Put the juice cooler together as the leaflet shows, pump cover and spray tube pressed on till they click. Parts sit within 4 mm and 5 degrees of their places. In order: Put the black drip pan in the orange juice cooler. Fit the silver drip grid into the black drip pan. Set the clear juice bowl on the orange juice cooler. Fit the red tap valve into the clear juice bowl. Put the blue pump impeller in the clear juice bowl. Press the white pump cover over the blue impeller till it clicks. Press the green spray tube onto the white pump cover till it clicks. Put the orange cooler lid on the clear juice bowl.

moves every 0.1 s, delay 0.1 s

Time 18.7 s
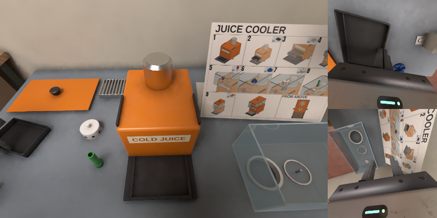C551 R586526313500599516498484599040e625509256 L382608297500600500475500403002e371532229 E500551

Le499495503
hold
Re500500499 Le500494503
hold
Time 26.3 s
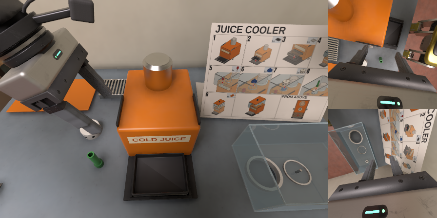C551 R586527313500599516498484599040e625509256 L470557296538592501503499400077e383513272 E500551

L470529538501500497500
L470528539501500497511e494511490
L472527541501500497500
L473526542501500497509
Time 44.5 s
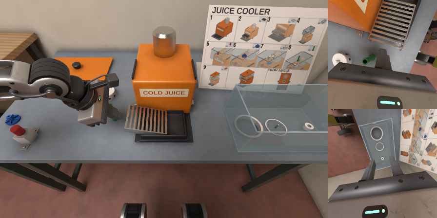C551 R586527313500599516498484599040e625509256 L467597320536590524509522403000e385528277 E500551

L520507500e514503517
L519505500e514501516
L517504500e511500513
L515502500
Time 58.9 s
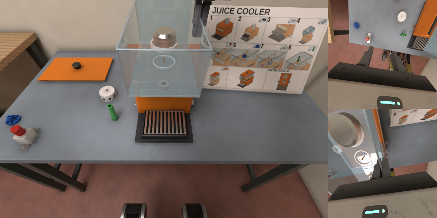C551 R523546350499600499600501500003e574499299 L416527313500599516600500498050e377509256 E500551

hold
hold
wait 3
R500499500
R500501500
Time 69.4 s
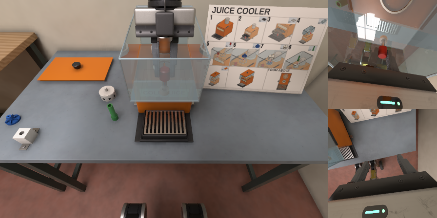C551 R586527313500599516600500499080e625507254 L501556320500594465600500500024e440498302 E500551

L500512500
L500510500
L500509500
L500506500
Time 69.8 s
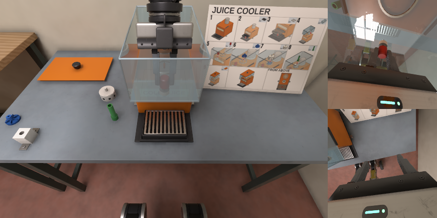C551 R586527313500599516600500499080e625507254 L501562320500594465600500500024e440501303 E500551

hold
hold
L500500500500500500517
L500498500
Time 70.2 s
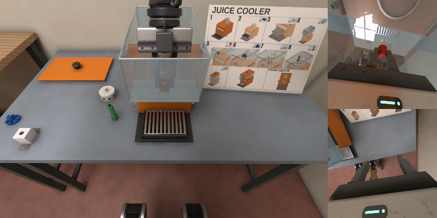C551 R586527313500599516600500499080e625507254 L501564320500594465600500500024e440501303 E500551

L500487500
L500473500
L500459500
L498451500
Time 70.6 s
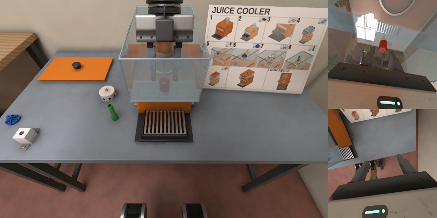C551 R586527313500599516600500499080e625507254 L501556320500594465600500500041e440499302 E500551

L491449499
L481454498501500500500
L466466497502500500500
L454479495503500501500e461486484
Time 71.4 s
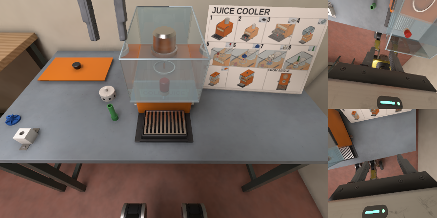C551 R586527313500599516600500499080e625507254 L473533316500596473600500500041e418487290 E500551

L449516487506500500500
L450520487506500501500
L452523487506500501500
L453524487506500501500
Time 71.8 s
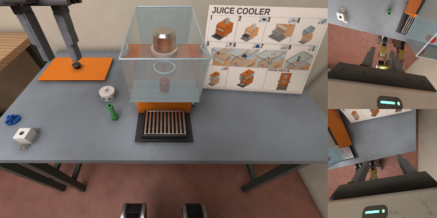C551 R586527313500599516600500499080e625507254 L452540311500598483600500500041e397493278 E500551

L454526487506500500500
L455528486506500500500e467528462
L455529486506500500500
L456529486506500501500
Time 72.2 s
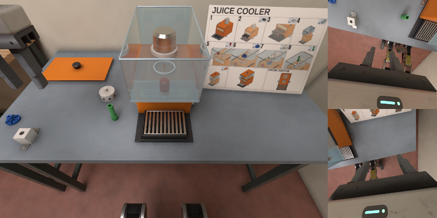C551 R586527313500599516600500499080e625507254 L432552305500600492600500500041e381504263 E500551

L456531486505500501500
L457531486504500501500
L457531486503500500500
L457532485
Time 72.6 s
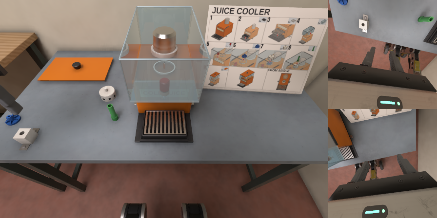C551 R586527313500599516600500499080e625507254 L414565299500600499600500500041e372521245 E500551

L457533485
L458533485500500501500e503530464
L459531486e505525468
L461528488e505515471
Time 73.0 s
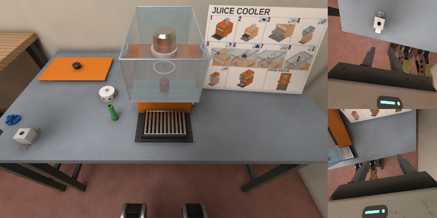C551 R586527313500599516600500499080e625507254 L395579293500600500600500500041e371535228 E500551

L468522490
L477516493
L488508497
hold
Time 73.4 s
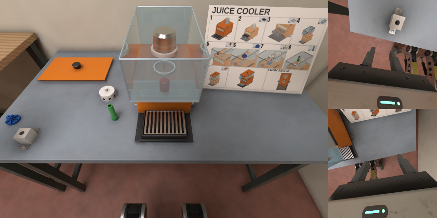C551 R586527313500599516600500499080e625507254 L383588289500600500600500500041e373540218 E500551

hold
hold
hold
B502500500
B509500500
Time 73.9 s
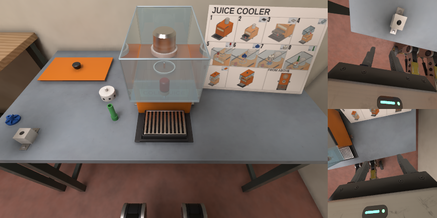C551 R586527313500599516600500499080e625507254 L383588289500600500600500500041e373540218 E500551

B523500500
B539500500
B551500499
B556500499
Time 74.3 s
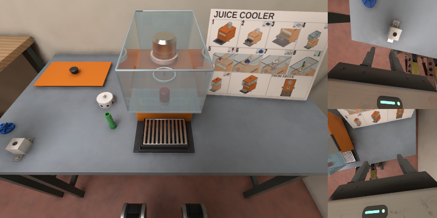C551 R586527313500599516600500499080e625507252 L383588289500600500600500500041e373540215 E500551

B555500500
B549500500
B537500500
B521500500
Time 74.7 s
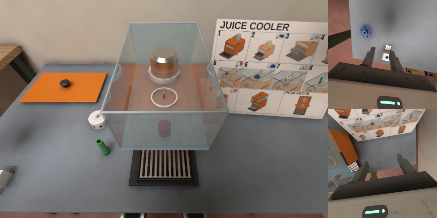C551 R586527313500599516600500499080e625507252 L383588289500600500600500500041e373540215 E500551

hold
hold
hold
hold
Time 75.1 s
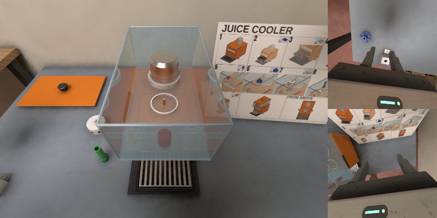C551 R586527313500599516600500499080e625507255 L383588289500600500600500500041e373540218 E500551

hold
hold
L490505500
L479510501
L469515501
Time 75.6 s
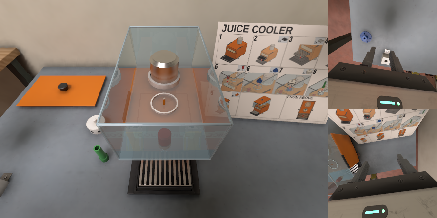C551 R586527313500599516600500499080e625507254 L381588289500600500600500500041e373540218 E500551

L466516502
L470514502e500502501
L478510501
L489505501
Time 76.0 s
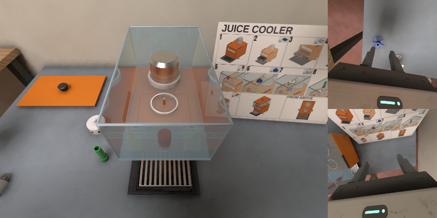C551 R586527313500599516600500499080e625507254 L368595290500600499600500500041e373540218 E500551

hold
L500500500
hold
hold
hold
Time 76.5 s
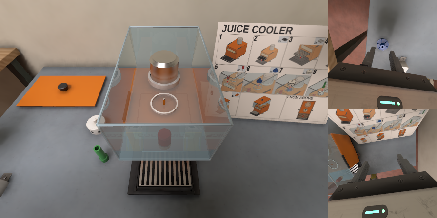C551 R586527313500599516600500499080e625507254 L366596290500600500600500500041e373540218 E500551

L500499500
L500499499
hold
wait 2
L500509500500500499500
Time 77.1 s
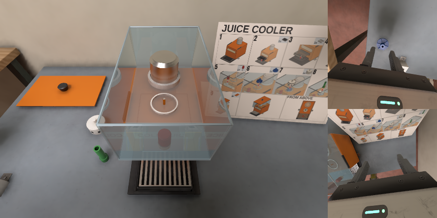C551 R586527313500599516600500499080e625507254 L366596290500600500600500500041e373540218 E500551

L501517500
L501521500
L501520500
L500517500
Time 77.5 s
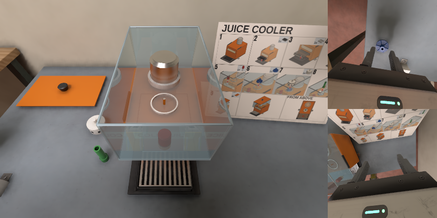C551 R586527313500599516600500499080e625507254 L366602290501600500600499500041e373539218 E500551

L500513500e499496502
L500507500e499495501
hold
hold
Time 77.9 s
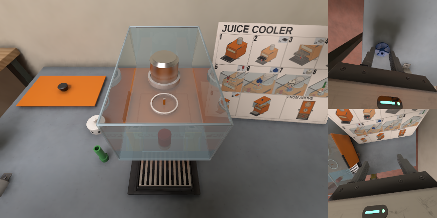C551 R586527313500599516600500499080e625507254 L366607289500600500600500500041e373538219 E500551

L501500500500501500460
hold
hold
hold
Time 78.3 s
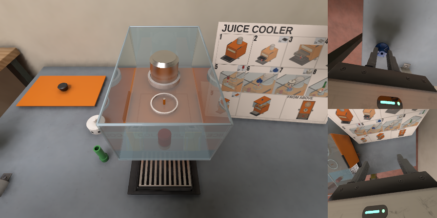C551 R586527313500599516600500499080e625507254 L366607290500600500600500499015e373537219 E500551

hold
hold
L501487500
L506474501
L521468503
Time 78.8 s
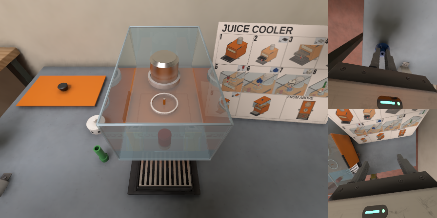C551 R586527313500599516600500499080e625507254 L366603290500600500600500499015e373537219 E500551

L536468505
L543467507
L544467507e498499513
L545466507
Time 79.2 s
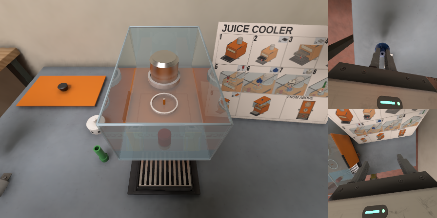C551 R586527313500599516600500499080e625507254 L381590292500600500600500499015e372536220 E500551

L544466507
L544466506
L544465507
L544465507
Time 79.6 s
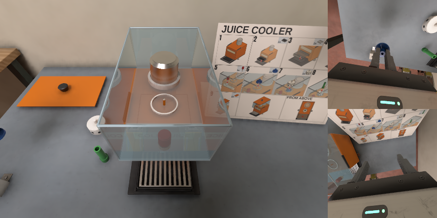C551 R586527313500599516600500499080e625507254 L400575295500600500600500499015e371533228 E500551

L543465507
L543465506
L544466507
L545466507
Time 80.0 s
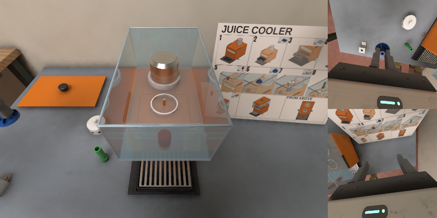C551 R586527313500599516600500499080e625507254 L419560297500600500600500499015e371523243 E500551

L545467507
L545468507e521465536
L546468507501499499500e526463533
L547470507e529464531
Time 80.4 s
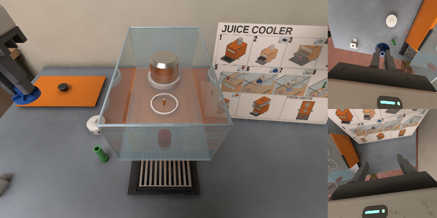C551 R586527313500599516600500499080e625507254 L438546300500600500600500499015e378508260 E500551

L548471508
L549474508500500500500
L550477508
L552482509
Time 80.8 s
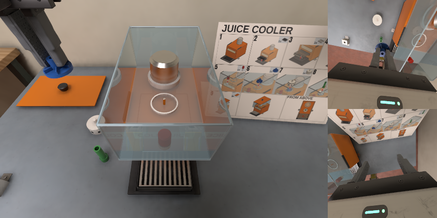C551 R586527313500599516600500499080e625507254 L459534303500600500600500500015e392494273 E500551

L553486509e545478523
L554493509e547481521
L554501510e548487520
L553512510
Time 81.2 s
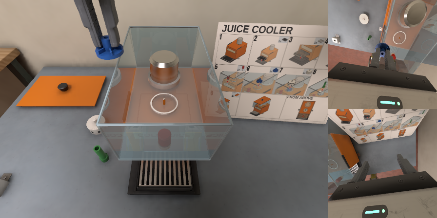C551 R586527313500599516600500499080e625507254 L482529307500600500600500500015e411484283 E500551

L548522510
L535532508
L520540505
L508544503
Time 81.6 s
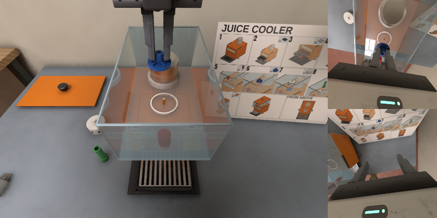C551 R586527313500599516600500499080e624507254 L500540311500600500600500500015e429484292 E500551

L502544501
L500537500
L499528500
L499515500
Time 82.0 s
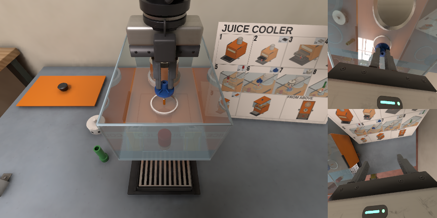C551 R586527313500599516600500499080e625507254 L501556311500600500600500500015e431491296 E500551

hold
L500499500500499500500
L500499500
hold
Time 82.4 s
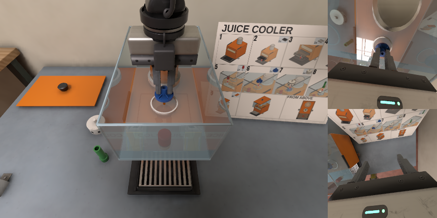C551 R586527313500599516600500499080e625507254 L501559311500600501600500501015e431492297 E500551

hold
L500501499499501500500
L501503499
L501506499
L500509499
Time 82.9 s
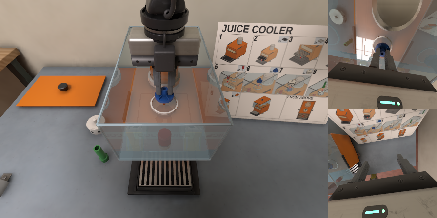C551 R586527313500599516600500499080e625507254 L501560311500600500600500500015e431493298 E500551

L500510500
L500511500e502501501
L500511500
L500509500
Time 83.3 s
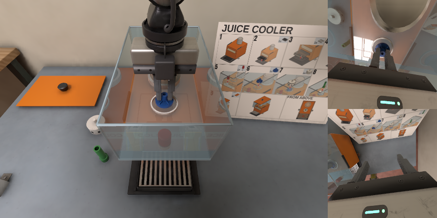C551 R586527313500599516600500499080e625507254 L501564311500600500600500500015e432494298 E500551

L500506500
hold
hold
L500500500500500500516
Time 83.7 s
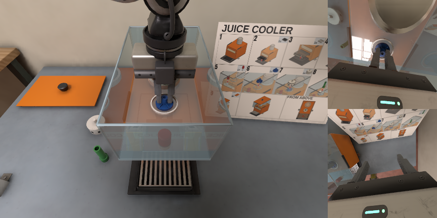C551 R586527313500599516600500499080e625507254 L501566311500600500600500500015e432495299 E500551

L500498500
L500486500
L500472500
L500458500
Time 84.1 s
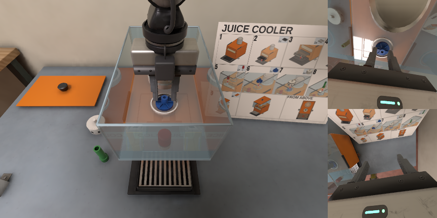C551 R586527313500599516600500499080e625507254 L501562311500600500600500500031e432494298 E500551

L499449500
L496446500
L489448500
L474457501
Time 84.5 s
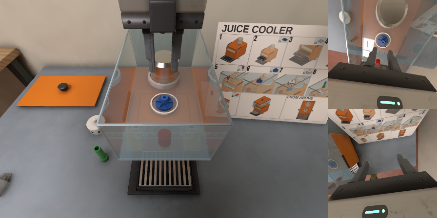C551 R586527313500599516600500499080e625507254 L500541311500600500600500500031e430487294 E500551

L459467503
L449479506
L446489509500501501514e460505483
L446502511
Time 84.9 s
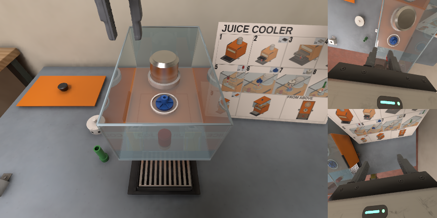C551 R586527313500599516600500499080e625507254 L482528313500600500600500500031e418484287 E500551

L448514512500500501522
L453527512
L459537510500500500513
L467544508
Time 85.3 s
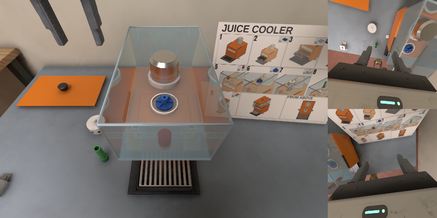C551 R586527313500599516600500499080e625507254 L461536318500600500600500499070e402491282 E500551

L472549506500500500512
L478552505e484522495
L482553504500500501503
L486554502
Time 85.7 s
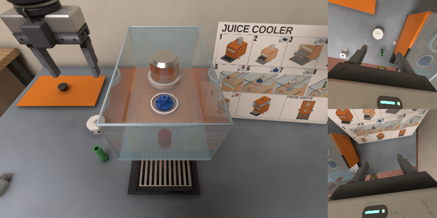C551 R586527313500599516600500499080e625507254 L450557320500600500600500499086e392502279 E500551

L489555501
L491554499
L493551499
L496541499e498512502
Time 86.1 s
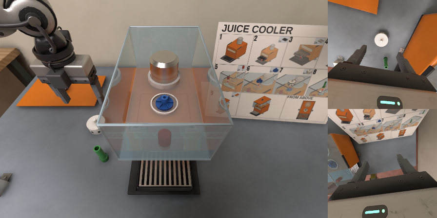C551 R586527313500599516600500499080e625507254 L445580320499600499600501499086e388512279 E500551

L498529499
L499515499
hold
hold
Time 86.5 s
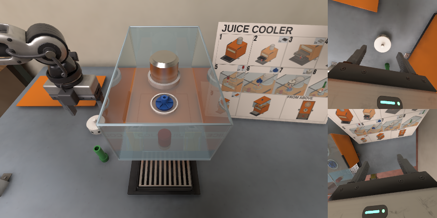C551 R586527313500599516600500499080e625507254 L444591320499600500600501499086e388516280 E500551

hold
L501512501500500499500
L501525501
L501530500
L500528500
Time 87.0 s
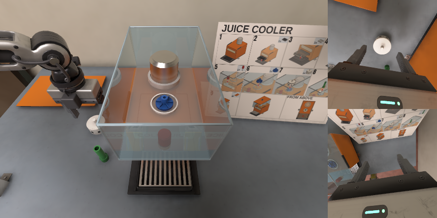C551 R586527313500599516600500499080e625507254 L444596320500600500600500499086e388519281 E500551

L500523500
L500518500
L500510500
hold
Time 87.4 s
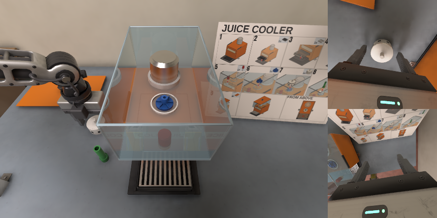C551 R586527313500599516600500499080e625507254 L444606320500600500600500499086e390523283 E500551

L500500500
L500500500501500500460
hold
hold
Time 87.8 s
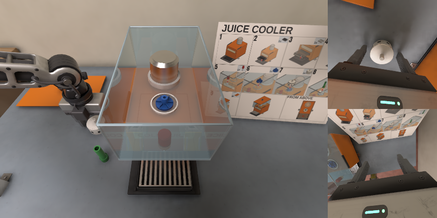C551 R586527313500599516600500499080e625507254 L445607320500600500600500499071e390524283 E500551

hold
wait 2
L501487500
L502472500
L506459500e499480496
